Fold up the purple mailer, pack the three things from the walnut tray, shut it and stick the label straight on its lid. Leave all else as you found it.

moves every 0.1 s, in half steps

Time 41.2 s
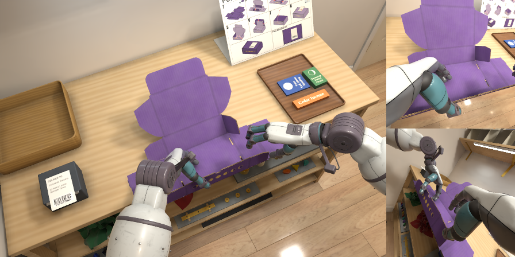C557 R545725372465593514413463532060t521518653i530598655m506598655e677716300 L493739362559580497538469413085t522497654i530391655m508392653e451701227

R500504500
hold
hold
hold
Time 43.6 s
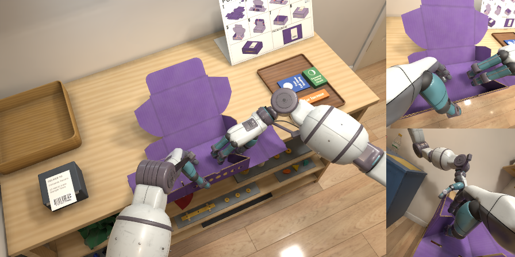C557 R519740373460589479419455462043t520524654i529587655m506588654e641707325 L493739362559580497538468413085t521497654i530391655m508393653e451700227

R486500462499554504500t500490500
R494498468499540504500t501497500e558532449
R499500482500522503500t502502500
Rt502505500
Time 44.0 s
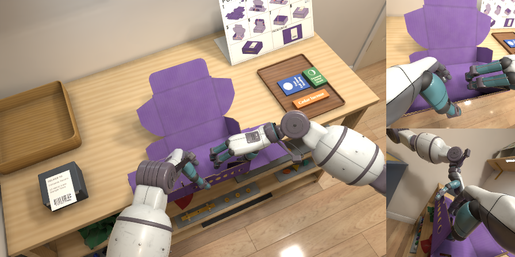C557 R517739367455589493412454487052t519516654i529588655m506588654e653714315 L493739361560580497538468413085t521498653i530391655m508394653e451700227

Rt503508500
R497502500t503508500
Rt503509500
Rt502508499
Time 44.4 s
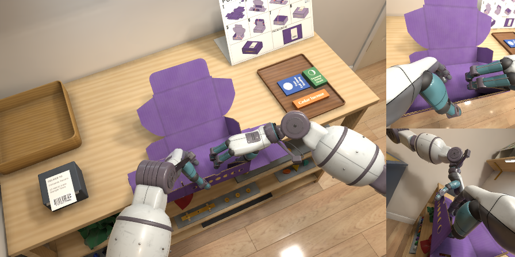C557 R517739367454589493412454486045t521523654i529588655m506588654e653714315 L493739361560580497538468413085t521498653i530391655m508394653e451700227

Rt502507499
Rt502505499
hold
hold
hold
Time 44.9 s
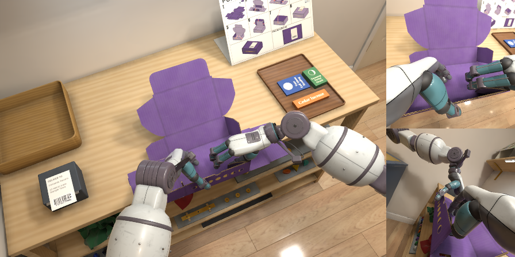C557 R517739367454589493413453486038t522529653i529588655m506588654e653714314 L493739361560580497538468413085t521498653i530391655m508394653e451700227

Li500499500m498497502
Rt501501500 Lt500499500i500497500m498494502
Rt501500500 Lt500502500i500494500m498490502
Li500493500m498489502
Lt501502500m498487502
Rt501500501 Lt501501500m497486502
